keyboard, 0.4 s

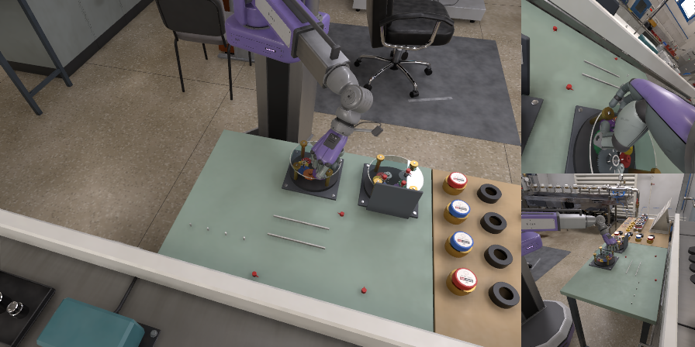R 170 779 632, 0 100 0, -68 0 -73, 13, tips 17 25 104, 17 71 106, 6 35 85, -8 31 76, -18 31 68. Base. Camera 852, -3 77 63, 100 4 0

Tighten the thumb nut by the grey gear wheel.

> r17 x1 middle 0 0 1
